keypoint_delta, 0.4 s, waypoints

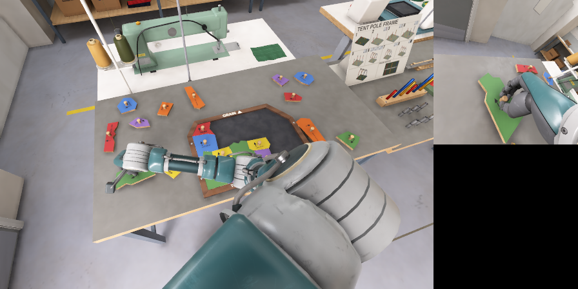R -316 667 274, 0 100 -1, -86 1 51, 6, tips 15 37 124, 24 58 126, 7 57 125, -10 40 63, -21 39 57. Base. Head -44 59. Camera 697, 0 86 51, 100 0 0

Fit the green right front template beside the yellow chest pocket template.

R519455510494501502505501498t501506498i499494498m499497499r500500495l501500497 B500500500
